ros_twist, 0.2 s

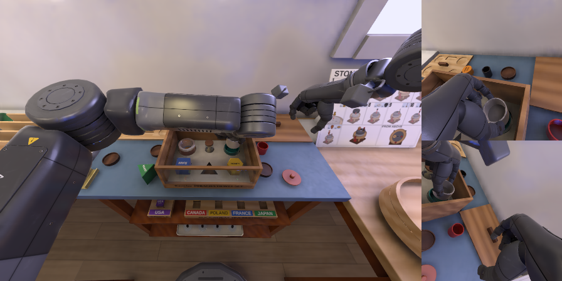R 521 -270 179, 9 -15 -99, 87 49 1, 34, tips 15 13 124, 15 80 125, 6 44 75, -10 41 66, -22 39 60. L 544 -82 99, 22 -26 -94, -78 -63 0, 27, tips 15 -19 124, 16 -76 125, 6 -45 63, -10 -42 56, -22 -41 51. Base. Head 0 32. Camera 202 -2 432, 70 0 -72, 0 -100 0

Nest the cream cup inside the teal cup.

right_twist: {linear: {x: 0.000, y: 0.000, z: 0.000}, angular: {x: 0.00, y: 0.00, z: 0.00}}
right_gripper: {position: 0.034}
right_thumb: {thumb_x: 0.000, thumb_y: 0.000, thumb_z: 0.000}
right_index: {index_x: 0.000, index_y: 0.000, index_z: 0.000}
right_middle: {middle_x: 0.000, middle_y: 0.000, middle_z: 0.000}
right_ring: {ring_x: 0.000, ring_y: 0.000, ring_z: 0.000}
right_little: {little_x: 0.000, little_y: 0.000, little_z: 0.000}
left_twist: {linear: {x: 0.001, y: -0.002, z: -0.019}, angular: {x: 0.00, y: 0.00, z: 0.00}}
left_gripper: {position: 0.011}
left_thumb: {thumb_x: 0.000, thumb_y: 0.000, thumb_z: 0.000}
left_index: {index_x: 0.000, index_y: 0.000, index_z: 0.000}
left_middle: {middle_x: 0.000, middle_y: 0.000, middle_z: 0.000}
left_ring: {ring_x: 0.000, ring_y: 0.000, ring_z: 0.000}
left_little: {little_x: 0.000, little_y: 0.000, little_z: 0.000}
cmd_vel: {linear: {x: 0.000, y: 0.000}, angular: {z: 0.00}}
head: {pan: 0.00, tilt: 0.00}
